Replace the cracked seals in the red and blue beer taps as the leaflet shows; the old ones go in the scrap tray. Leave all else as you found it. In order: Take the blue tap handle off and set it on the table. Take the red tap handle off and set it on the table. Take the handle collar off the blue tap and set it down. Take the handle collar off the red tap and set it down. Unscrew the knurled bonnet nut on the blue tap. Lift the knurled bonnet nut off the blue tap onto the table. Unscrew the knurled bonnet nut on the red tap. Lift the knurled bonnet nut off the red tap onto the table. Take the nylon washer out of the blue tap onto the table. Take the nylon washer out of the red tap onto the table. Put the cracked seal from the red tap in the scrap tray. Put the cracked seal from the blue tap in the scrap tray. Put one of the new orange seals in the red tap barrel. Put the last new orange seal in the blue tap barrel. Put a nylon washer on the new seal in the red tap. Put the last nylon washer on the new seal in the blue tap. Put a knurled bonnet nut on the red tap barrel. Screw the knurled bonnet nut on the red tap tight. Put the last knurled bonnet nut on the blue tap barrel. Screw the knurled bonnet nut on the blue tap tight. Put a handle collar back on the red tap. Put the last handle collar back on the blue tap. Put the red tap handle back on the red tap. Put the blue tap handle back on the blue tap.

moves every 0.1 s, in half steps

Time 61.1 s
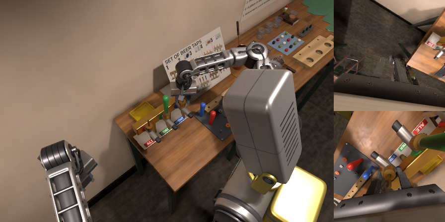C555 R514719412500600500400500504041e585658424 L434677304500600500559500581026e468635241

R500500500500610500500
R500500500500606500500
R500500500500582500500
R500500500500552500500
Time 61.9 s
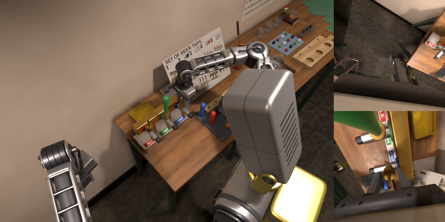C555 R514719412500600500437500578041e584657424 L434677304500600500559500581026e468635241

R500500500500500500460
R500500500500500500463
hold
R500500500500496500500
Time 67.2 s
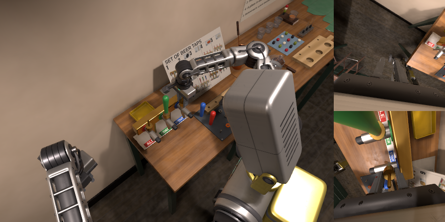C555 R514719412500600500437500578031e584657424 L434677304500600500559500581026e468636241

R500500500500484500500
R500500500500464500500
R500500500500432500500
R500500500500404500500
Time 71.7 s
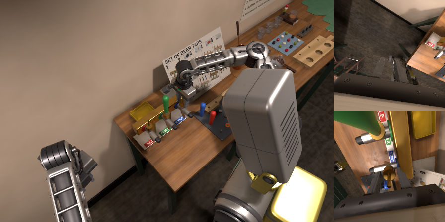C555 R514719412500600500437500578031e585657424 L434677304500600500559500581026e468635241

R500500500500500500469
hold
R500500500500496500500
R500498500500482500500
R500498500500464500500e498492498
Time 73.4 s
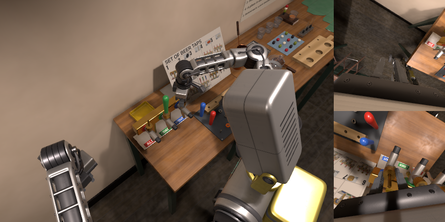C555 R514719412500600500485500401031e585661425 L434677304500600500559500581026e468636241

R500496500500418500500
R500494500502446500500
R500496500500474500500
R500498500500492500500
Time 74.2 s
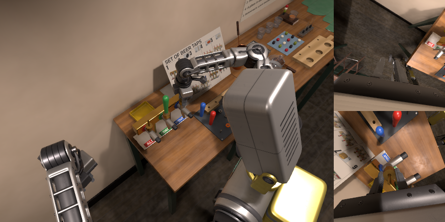C555 R514717412500600500529500404031e585660425 L434677304500600500559500581026e468635241

R500430500
R500416500
R504422501500504500500
R515444505500508498500
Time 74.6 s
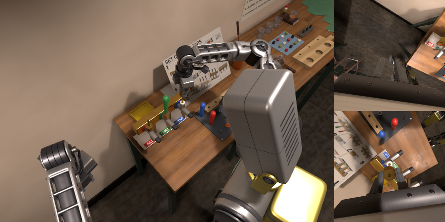C555 R514701412500600500528500404031e585654424 L434677304500600500559500581026e468635241

R540468515500516498500
R564490527500526500500
R580516532500532500500
R588538533500534500500
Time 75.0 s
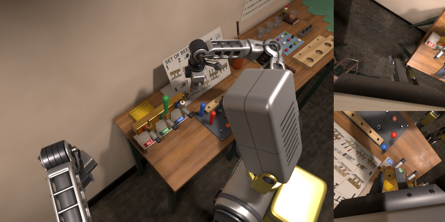C555 R528699418500600500507500400031e597655425 L434677304500600500559500581026e468635241

R584554533500536500500e592528498
R580562530498536500500
R574568529500536500500
R571572526500536500500
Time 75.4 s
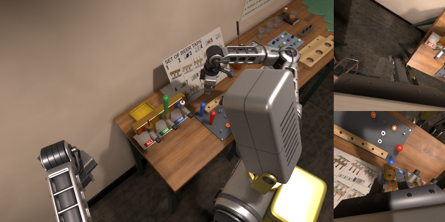C555 R545713424500600500480500402031e616662423 L434677304500600500559500581026e468635241

R569576526500536498500
R567578526500534498500
R565580525500534500500
R563580525500536500500
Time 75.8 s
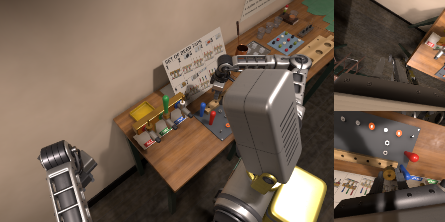C555 R558728429500600500459500409031e629669418 L434677304500600500559500581026e468635241

R563580525500536500500
R563580525500536500500
R561582523500536500500
R557582522500534500500
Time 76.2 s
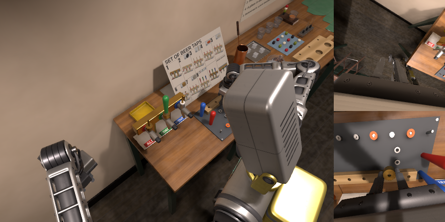C555 R573748435500600499433500426031e638672413 L434677304500600500559500581026e468635241

R546572518502530500500
R531558511502524500500
R515540505500512500500
R504524503
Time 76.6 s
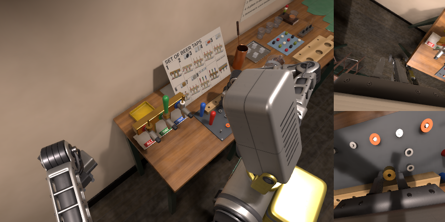C555 R579760437500600500423500436031e639673412 L434677304500600500559500581026e468635241

R500510500
hold
hold
R500500500500500500513
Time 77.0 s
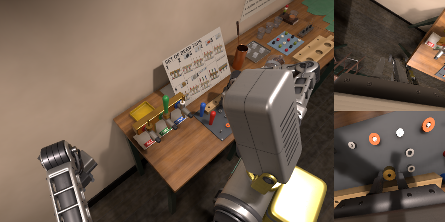C555 R579760437500600500423500436031e639673413 L434677304500600500559500581026e468635241

hold
hold
hold
R498494500
R498482500
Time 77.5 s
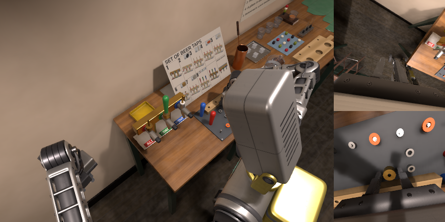C555 R579760437500600500423500436044e639673413 L434677304500600500559500581026e468635241

R493468495500502500500
R480458484500504500500
R465448470500508500500
R448438459500510500500
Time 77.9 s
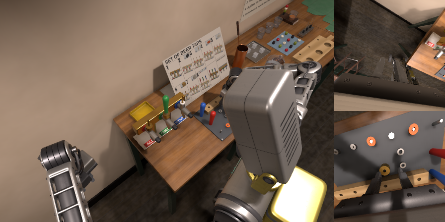C555 R575751433500600500421500438044e640672412 L434677304500600500559500581026e468635241

R435430450500510500500
R432430448500510500500
R430434449500512500500
R429436451498512500500e438478532 Le500500498
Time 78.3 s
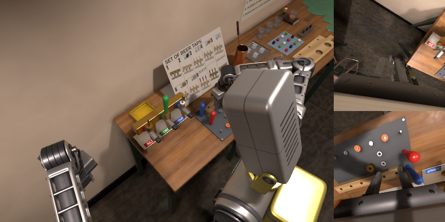C555 R560736423500600500417500445044e632671417 L434677304500600500559500581026e468635241

R428436449498512500500
R426436449500512500500
R424442448500512500500
R423442450500512500500
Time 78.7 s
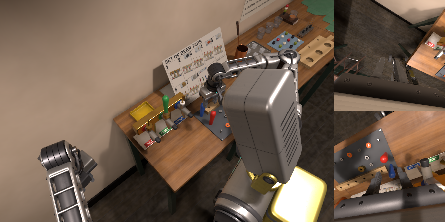C555 R544723412500600500412500452044e615665423 L434677304500600500559500581026e468635241

R421442450498512500500
R421442452498512500500e408456504
R419444452500510500500
R419446452500510502500
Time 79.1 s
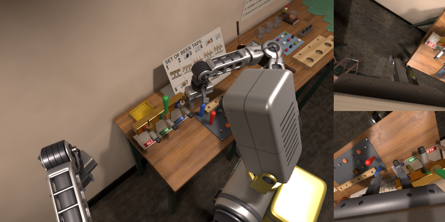C555 R527710401501600500408501460044e595656425 L434677304500600500559500581026e468635241

R417448451500512502500
R417448453500512500500
R414450455500512500500
R412452454500512502500
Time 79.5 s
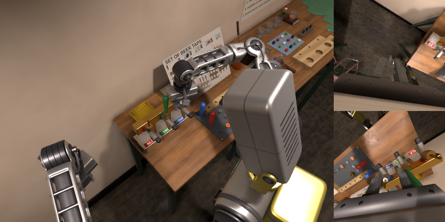C555 R509699391501600500405501468044e575649420 L434677304500600500559500581026e468635241

R410456456500510502500
R408460456500510500500
R407472460500512500500
R408488466500510502500
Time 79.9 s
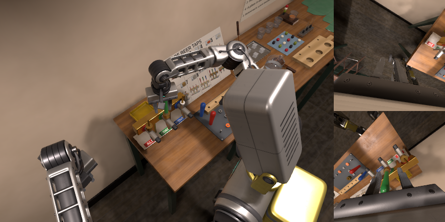C555 R489690382501600500403501477044e555644408 L434677304500600500559500581026e468635241

R421512476500510502500
R443542490500510502500
R465572502500510502500
R483596507500510500500
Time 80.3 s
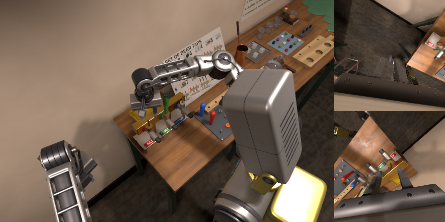C555 R476698379500600499401500484044e545649401 L434677303500600500559500581026e468635241

R493600507500510500500
R499590506502508502500
R501568504
R502542500500502500500e500510502
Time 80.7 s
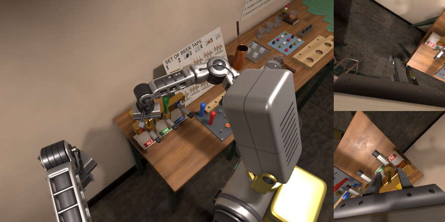C555 R475716380500600500401500489044e544657403 L434677304500600500559500581026e468635241

R500520500e500504500
Re500502500
hold
hold
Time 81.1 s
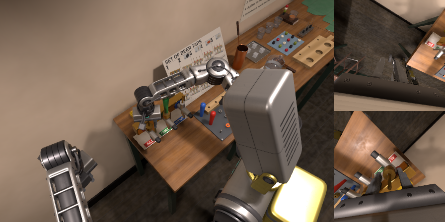C555 R475720380500600500401500490044e543658403 L434677304500600500559500581026e468635241

hold
R500500500500500500460
R500500500500500500460
R500500500500500500468
hold
R500500500500498500500
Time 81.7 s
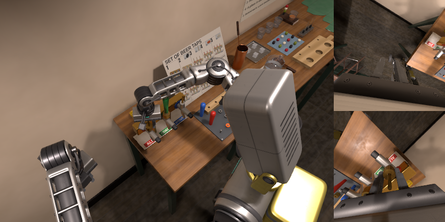C555 R475720380500600500401500490032e543658403 L434677304500600500559500581026e468635241

R500500500500484500500
R500498500500462500500
R500498500500430500500
R500498500500404500500
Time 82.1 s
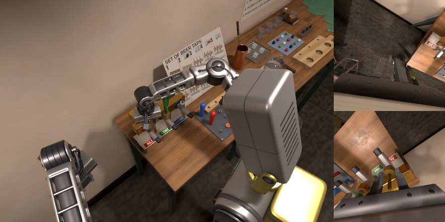C555 R475720380500600500404500471032e543658403 L434677304500600500559500581026e468635241

R500498500500392500500
R500498500500390500500
R500500500500390500500
R500500500500390500500
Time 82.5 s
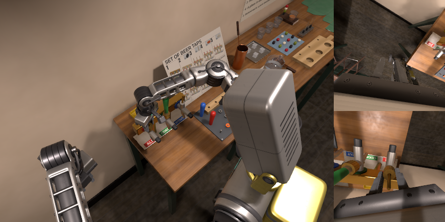C555 R475720380500600500463500407032e543660403 L434677304500600500559500581026e468635241

R500500500500388500500
R502500500500388500500
R502500500500390500500
R502500502500390500500
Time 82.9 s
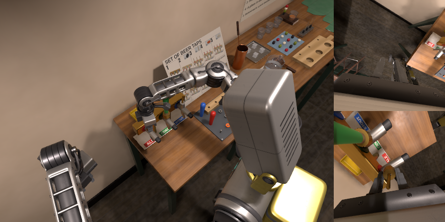C555 R475720380500600500542500409032e543662404 L434677304500600500559500581026e468635241

R500500502500388500500
R500500502500388500500
R500500502500390500500
R500500502500390500500
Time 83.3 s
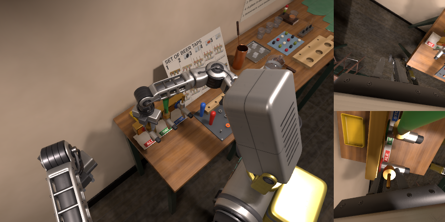C555 R475720380500600500595500469032e543663404 L434677303500600500559500581026e468635241

R500500502500388500500
R500500502500388500500e500498500
R500500502500390500500
R500500502500390500500
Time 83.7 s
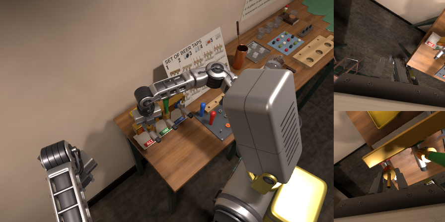C555 R475720380500600500587500549032e543664404 L434677303500600500559500581026e468635241

R500500502500390500500
R498500502500388500500
R498500502500388500500
R498500502500394500500
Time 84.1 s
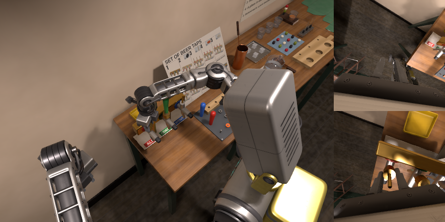C555 R476719380500600500533500594032e543665404 L434677303500600500559500581026e468635241

R498500502500418500500
R498500502500448500500
R498500502500474502500
hold
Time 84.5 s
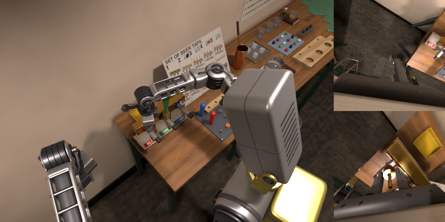C555 R476719380500600500482500598032e543665404 L434677303500600500559500581026e468635241

hold
R498500502500502500510
hold
hold
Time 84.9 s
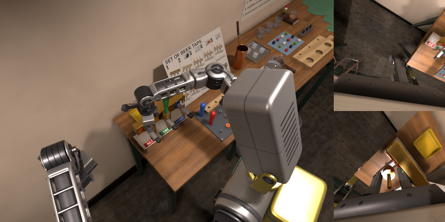C555 R475719380500600500480500598042e543665404 L434677304500600500559500581026e468635241

hold
R500500498500502500500
R500500498500516500500
R500500500500536500500
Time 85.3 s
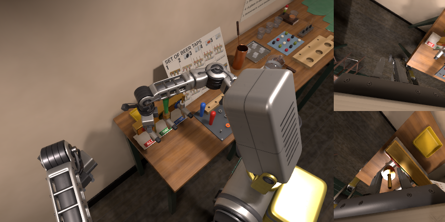C555 R475719380500600500489500599042e543665404 L434677304500600500559500581026e468635241

R500500500500568500500
R500500500500596500500
R500500500500608500500
R500500500500610500500e502492500
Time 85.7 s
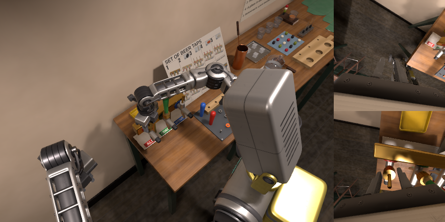C555 R475719380500600500555500584042e543665404 L434677304500600500559500581026e468635241

R500500500500610500500
R500500500500610500500
R500500500500610500500
R500500500500612500500
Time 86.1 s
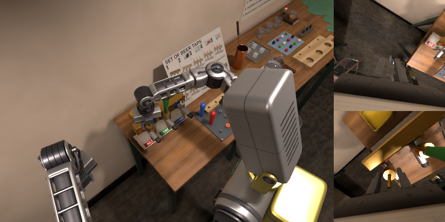C555 R475719380500600500596500527042e543664404 L434677304500600500559500581026e468635241

R500500500500612500500
R500500500500610500500
R500500500500610500500e500488498
R500500500500610500500
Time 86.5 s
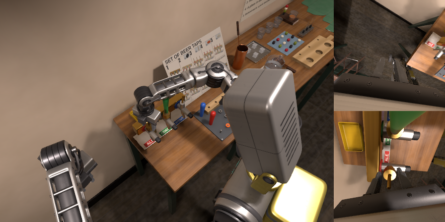C555 R475720380500600500585500448042e543662404 L434677304500600500559500581026e468635241

R500498500500612500500
R500500500500612500500
R500500500500610500500
R500500498500610500500
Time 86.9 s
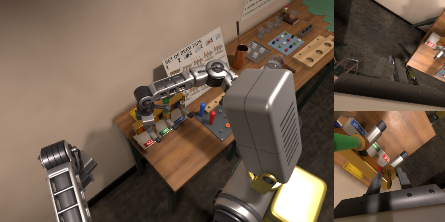C555 R475719380501600500510500401042e543661404 L434677304500600500559500581026e468635241

R500500500500612500500
R500500500500610500500
R500500500500610500500
R500500500500610500500
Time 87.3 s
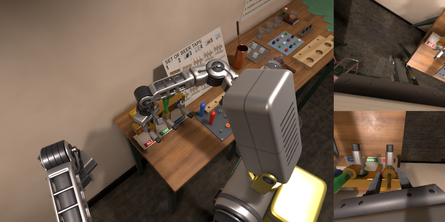C555 R475719380500600500434500425042e543660403 L434677304500600500559500581026e468635241

R500500500500612500500
R500500500500606500500
R500500500500582500500
R500500500500552500500
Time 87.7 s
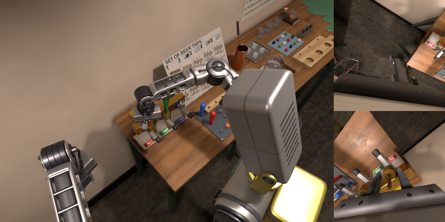C555 R475719380500600500402500478042e544659403 L434677304500600500559500581026e468635241

R500500500500526500500
hold
hold
R500500500500500500460
